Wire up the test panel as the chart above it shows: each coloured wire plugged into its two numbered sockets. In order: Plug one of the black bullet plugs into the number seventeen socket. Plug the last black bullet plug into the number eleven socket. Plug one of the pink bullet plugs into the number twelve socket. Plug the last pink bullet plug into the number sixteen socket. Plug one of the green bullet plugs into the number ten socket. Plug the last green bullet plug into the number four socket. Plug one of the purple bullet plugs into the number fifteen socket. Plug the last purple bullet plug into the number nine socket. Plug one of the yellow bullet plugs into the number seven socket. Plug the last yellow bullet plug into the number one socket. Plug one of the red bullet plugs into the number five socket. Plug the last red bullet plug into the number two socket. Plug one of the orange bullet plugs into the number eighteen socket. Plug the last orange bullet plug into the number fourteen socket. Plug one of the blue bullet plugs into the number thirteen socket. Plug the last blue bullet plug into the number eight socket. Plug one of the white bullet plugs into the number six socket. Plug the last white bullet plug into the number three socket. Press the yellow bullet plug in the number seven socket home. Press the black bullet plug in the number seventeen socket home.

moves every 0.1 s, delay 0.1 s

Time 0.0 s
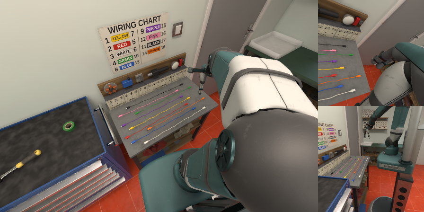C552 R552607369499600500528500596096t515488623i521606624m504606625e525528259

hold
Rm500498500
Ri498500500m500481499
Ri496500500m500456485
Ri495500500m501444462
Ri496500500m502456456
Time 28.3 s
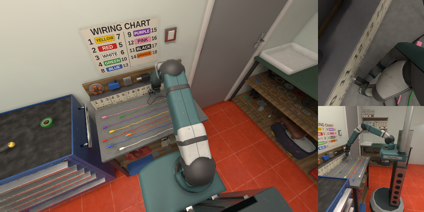C552 R481691432434573516574560531001t515535625i516557626m506545562e511575350

R499500504501501501500
R499499502504503502500t502510497
R499499500507506505500t502512496i502489496
R499500499509508506500t502510497i501490497
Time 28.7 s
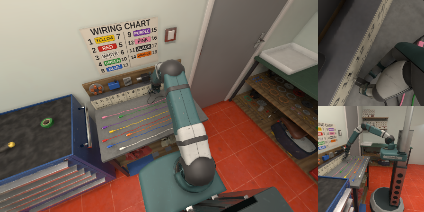C552 R481691433433571520574560531001t515535625i516557626m506545562e511575350

R500500499510509507500t502511496i502488496
R500500499509509507500t503513496i503486495
R500500499509509508500t503515495i503484494
R500501500508509508500t503516495i503482493
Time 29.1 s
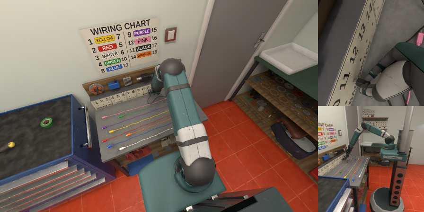C552 R481691433430561537571563530000t515536624i516558626m506545562e510573349

R500501500508509509500t503518494i503481492
R500501500508509509500
R500501500507510510500
R499502500506510511500
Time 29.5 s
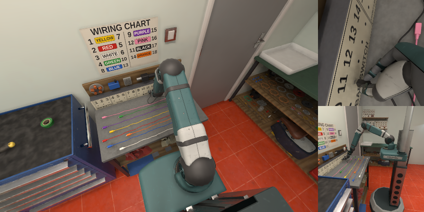C552 R481691433429547553567568528000t515536624i518557626m506545562e510573349

R499502500506509511500
R499501501504506507500
hold
Rt506518493
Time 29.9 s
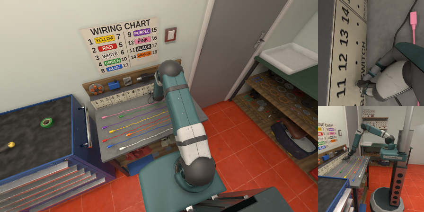C552 R481691433431536563562574526000t514536624i519557626m506545562e509575350

hold
Rt507521492i502478490m500500501
R498498502t507529486i503470484
R497498503t507530486i505469484
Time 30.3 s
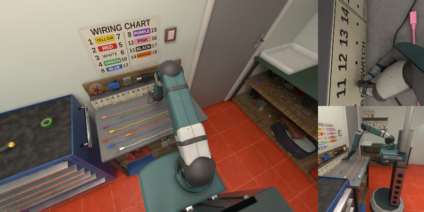C552 R481691433431536563562575526000t515536624i516557625m506545563e509575350

R496498504t507531485
R496498505i506470484
R495497507501499500500
R493497509
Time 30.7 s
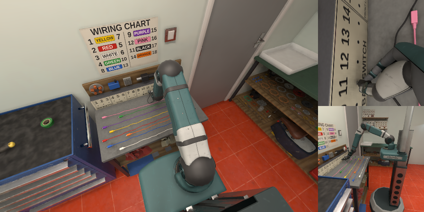C552 R480691434431536563561575525000t516537624i516557626m506545563e509575350

R492497512
R491497515t503530486i506468484
R492498513
hold
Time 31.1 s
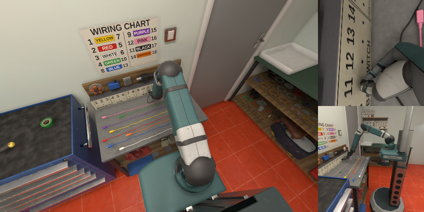C552 R479691436430536562562575526000t515539623i516559626m506545563e508576350

hold
hold
R497499504t502514494i503482493
R499499501501500501500t501500500i500499500
R499500500t500498500i500502500
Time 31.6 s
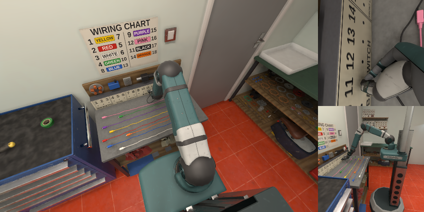C552 R479691436431536562561575526000t515540623i515560626m506545563e509576350

R501499498500500500500t500496500i500504500
R507492491500501500500t500493500i500504499m500500502
R511485483500500499500t501493501i500502499m500501504
R498483474503490492500i500500498m500500505
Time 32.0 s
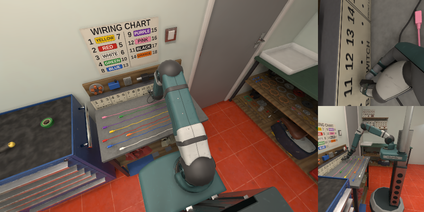C552 R481689434431535563561575525004t514536623i515565626m506545563e509574349

R478487469505478484500i500498499m500499508
R461491469507469479500i500498500
R453494470507466477500m500499504
R450496472508465478500m500500502
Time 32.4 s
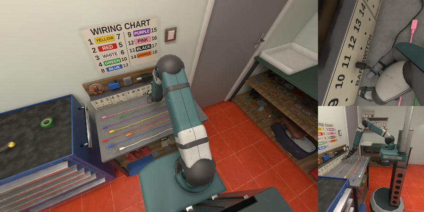C552 R471684420423548542564557552008t515531624i515564625m506544572e505565342

R448497473509465478500m500500502
R446498473510464479500
R444499472511464479500
R443501471511464480500
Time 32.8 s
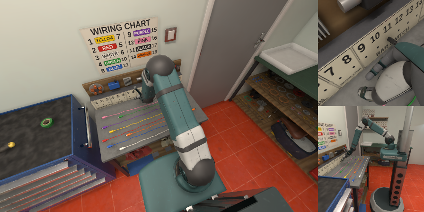C552 R453684410427567515547533582008t515531624i515564626m506544574e499564339

R441503470512464481500
R439506468512466483500
R439509468511468486500
R442513469509472489500
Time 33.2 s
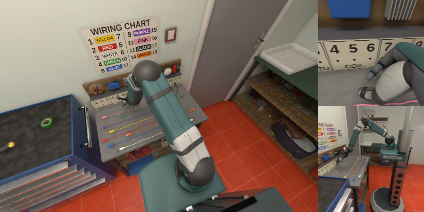C552 R430686397446584494505510599008t515531624i515564626m506544574e488566334

R446516470507477492500
R456517475505484495500
R468515481503490498500
R483509490
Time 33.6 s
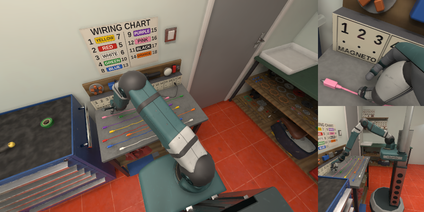C552 R410692386462592488472501596008t515531624i515564626m506544574e477573330

R494503496
hold
R500500499500500500500
R499500500
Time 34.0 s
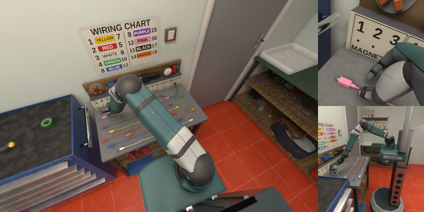C552 R405694383462592487468500595008t515531624i515564626m506544574e474575329

hold
R499500500
R493502497500499500500
R486505494500497500500
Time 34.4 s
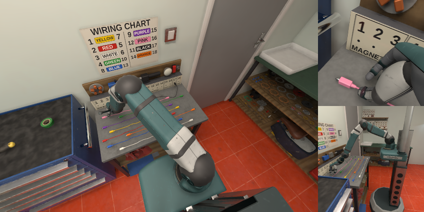C552 R405694383462592487468500595008t515531624i515564626m506544574e474575329

R484509493500497499500
R485512495500497500500
R491512497
R495510498
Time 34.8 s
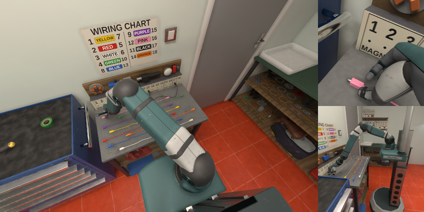C552 R399698381463592486464500593008t515531624i515564626m506544574e471580328

hold
hold
hold
Rt499504500i500495500
R501500500
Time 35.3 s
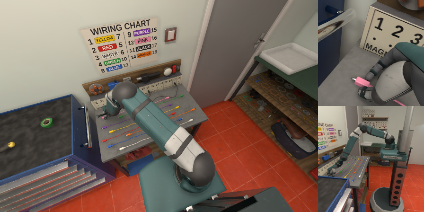C552 R398700381463592486464500593008t516531624i515564626m506544574e470582328

Ri500494500
Rt500504500i501494500
Rt500502500i500499500
R500500500t500506498i501493497m500500499
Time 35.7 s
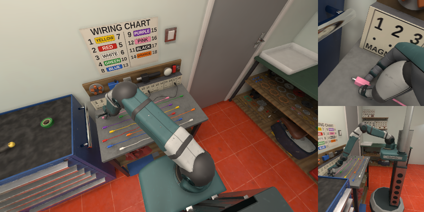C552 R398700380463592486464500593002t515534624i516559626m506544574e470582328

Rt501513495i502487494m500500497
R500499500
R500492500t500507498i501493498m500500497
R501484501499501500500m500500497
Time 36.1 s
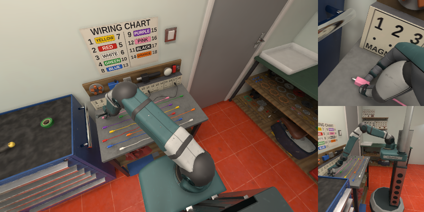C552 R398700380463592486464500593000t515535624i516557625m507544572e470582328

R508474504497505500500m500500497
R518467508493510501500t501507498m500500497
R531462512489516502500t501508497i501492497m500500497
R540460516485522502500t502510497i502490497m500500497
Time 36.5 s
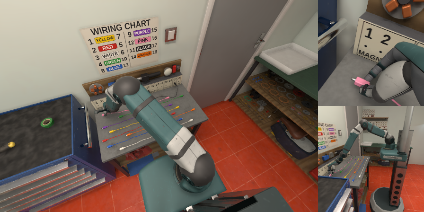C552 R403688382460590483473506596001t515535624i516557625m507544568e476570327

R546461518484526503500t501512496i502488496m500500497
R548464520484527503500t501514496i502487495m500500497
R552471521485527503500t501515495i502485494m500500497
R555477523486528502500t502517494i503483493m500501498
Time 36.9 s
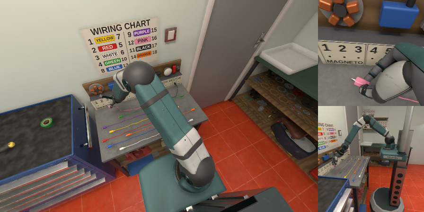C552 R418674388450585480504525597000t515535624i516557625m507544565e486559326

R558486524487527502500
R559493525489526502500
R560501526491525502500m500500499
R560507527492523502500
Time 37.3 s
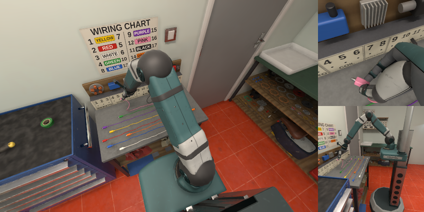C552 R444667399439579488541543580001t515535624i516557625m507545563e500552328

R559513526494522502500
R558516526495520502500
R557518526495520501500
R556519527495519502500
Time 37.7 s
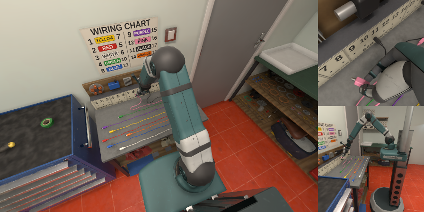C552 R464671408435576500559551563000t515535624i516557625m507545562e506553332

R555521527496519502500
R553522528496518502500
R544525529496515501500
R532526530497512501500
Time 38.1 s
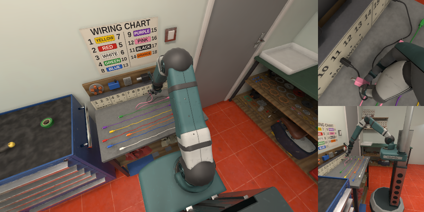C552 R486680420435575512572556541000t515535624i516557625m507545562e514560341

R516525526
R503520520
R498512511501500500500
Rt502514495i502487495
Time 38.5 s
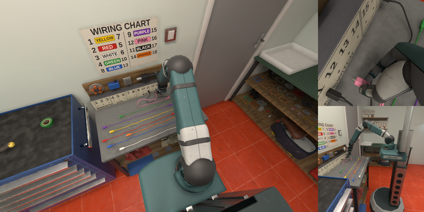C552 R493690430436575517576558531000t515535624i516557625m507545562e516571349

Rt502512496i502488496
Rt502507498i501494498
R500500501
R498500506
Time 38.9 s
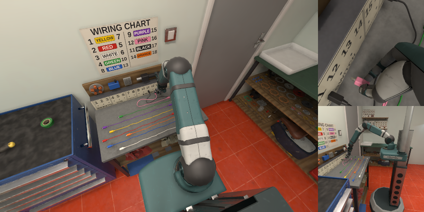C552 R493691431436575517575558531001t516535624i516557625m507545562e516572350

R496500510
R495500511
R496500509
R497500507
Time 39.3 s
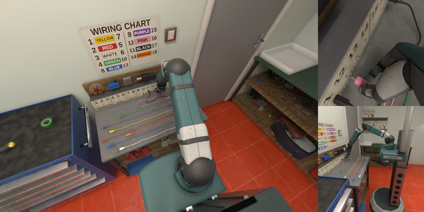C552 R492691435436575517575558531001t516535624i516558626m507545562e516575351

R498500505
R499500503
R499499503501501501500
R499500502505504503500t501508498i501490497
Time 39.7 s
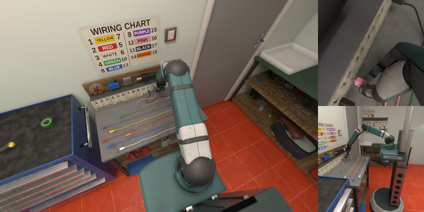C552 R491691437436575517575558531001t515535624i516558626m507545562e516576352

R498501500509507505500t502510497i502488496
R499501499511509507500t502512496i502487495
R499501499512510508500t503514495i503485494
R499501499512510508500t503516494i503483493
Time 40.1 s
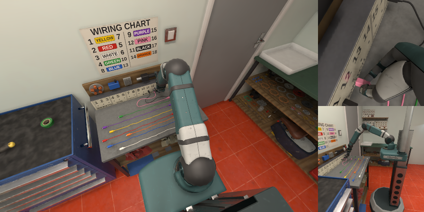C552 R491691437434568530575559531001t515536624i516558625m507545562e515575351

R499501499511510509500t504516494
R500501500510511510500
R500501500510511511500
R499501500510511512500
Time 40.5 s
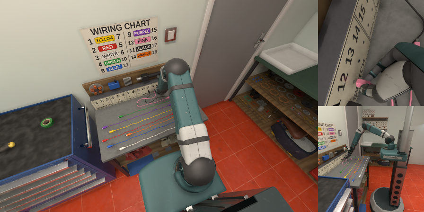C552 R491691437432554549572563530000t515536623i516557625m507545562e515574351

R499501500508511512500
R500501501505507508500
hold
hold
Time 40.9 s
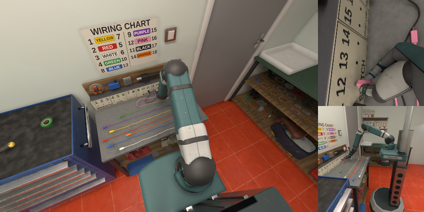C552 R491692437433539563566570527000t515536623i516557625m507545562e514576351

hold
R498498503t504524490i505475488m500500501
R496497504t505528487i506471485
R496496505i506470485
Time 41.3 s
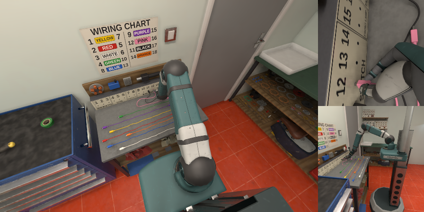C552 R490692437433538564566570527000t515537623i516557625m507545563e514576351

R496497505t505528487
R495497507i506470484
R493496510
R492496512
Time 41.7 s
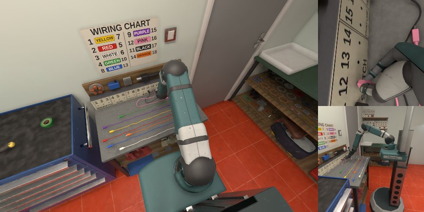C552 R489691438433538563566571527000t515537623i516558625m507545563e513576352

R491497514
hold
R493496510502500501500t505527487m500500499
hold
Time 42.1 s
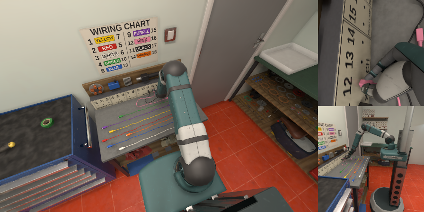C552 R488691440433538563565571526000t512539622i516559625m507545563e513577352

R494497509
Rt505520492i505475489
R497498505t502507498i502491497
R499499502t500499500i500501500
R499500500501500500500t501496500i500502500
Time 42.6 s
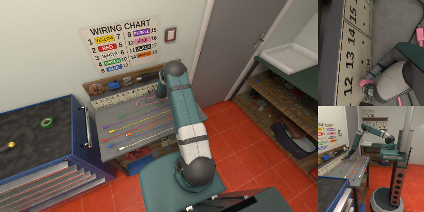C552 R489691439433538564565571527000t511539622i515560626m507545562e513577352

R501499498t501496500i500503500
R507492492500501500500m500500501
R514485485501500498500t500498500
R518485484502493490500
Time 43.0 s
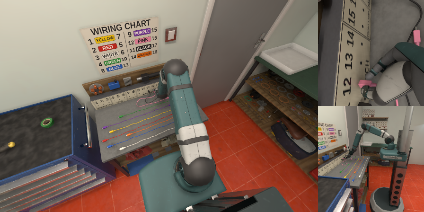C552 R491689437433538564566571527005t512535622i515564626m507545563e514575351

R519489487503484481500t501498501m500500502
R516493492503476474500t502497502m500501504
R514496496503473472500t502497502m500499505
R511498497503472471500t502498501m499499508
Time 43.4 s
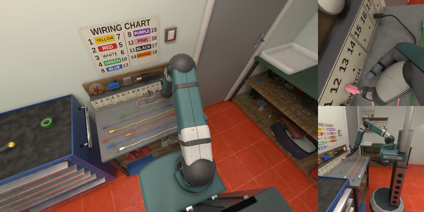C552 R498685432432555549573549547007t513532624i516564626m507545566e518568348

R510499499503471471500
R510500499502470471500t501499500
R509501499502470472500m500500502
R508500500502470472500m500500502
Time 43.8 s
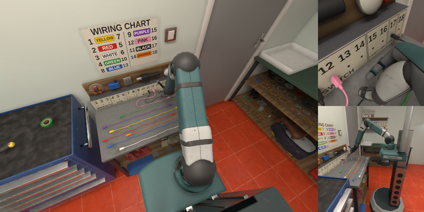C552 R503686430445580524561518577008t515531624i516564626m506544572e521566347

R507501500502470472500
R507502499502469473500
R508502499502469473500
R508503498502469473500
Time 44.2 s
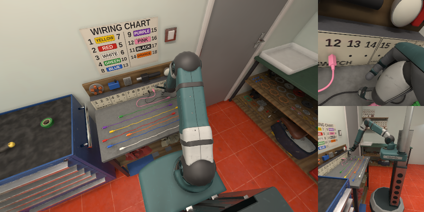C552 R507687429474596508524498597008t515530624i516564626m506544574e523565347

R509505497502469474500
R509508496501470474500
R511510496501472476500
R512512496501478481500
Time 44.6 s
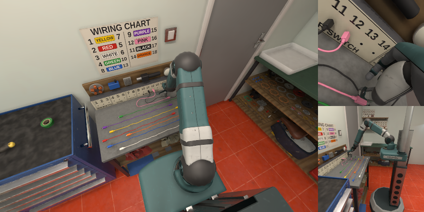C552 R513690428508599506479496598008t515530624i516564626m506544574e523566347

R513514496501485486500
R509510497500492493500
hold
hold
